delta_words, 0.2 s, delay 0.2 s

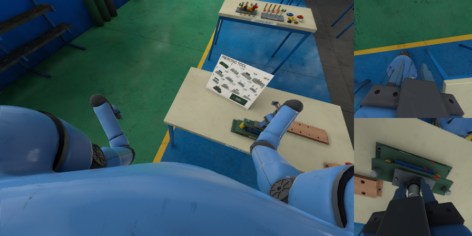R 602 736 340, 0 100 -1, -99 0 -11, 40. L -413 731 372, 0 100 0, 65 0 76, 44. Base. Camera 875, 0 88 47, 100 0 0

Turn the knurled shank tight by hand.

R left 1 ccw 54 L right 0 tipaway 0 B500500500
